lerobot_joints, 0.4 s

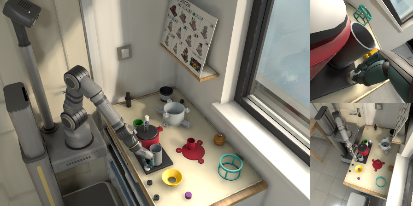R joints 58 8 3 133 60 3 -65, 305 -313 52, 0 -1 -100, 65 -76 1, 5, tips 13 29 105, 18 46 106, 3 47 105. Torso joints 494. Base. Camera -82 -1178 1177, 35 70 -62, 90 -45 0
{"j1.pos": 57.8, "j2.pos": 8.4, "j3.pos": 3.0, "j4.pos": 132.8, "j5.pos": 60.3, "j6.pos": 3.0, "j7.pos": -64.7, "grip.pos": 6, "thumb_x.pos": 13.2, "thumb_y.pos": 29.0, "thumb_z.pos": 104.8, "index_x.pos": 18.0, "index_y.pos": 46.0, "index_z.pos": 106.2, "middle_x.pos": 3.0, "middle_y.pos": 46.7, "middle_z.pos": 105.2, "t1.pos": 494.2, "forward.pos": 0.0, "left.pos": 0.0, "turn_left.pos": 0.0}

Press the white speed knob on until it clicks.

{"j1.pos": 63.0, "j2.pos": 9.2, "j3.pos": 8.3, "j4.pos": 132.5, "j5.pos": 60.7, "j6.pos": 2.1, "j7.pos": -65.7, "grip.pos": 0, "thumb_x.pos": 12.2, "thumb_y.pos": 35.0, "thumb_z.pos": 104.9, "index_x.pos": 18.0, "index_y.pos": 42.6, "index_z.pos": 105.7, "middle_x.pos": 3.0, "middle_y.pos": 42.8, "middle_z.pos": 105.3, "t1.pos": 494.0, "forward.pos": -0.1, "left.pos": 0.1, "turn_left.pos": 0.0}
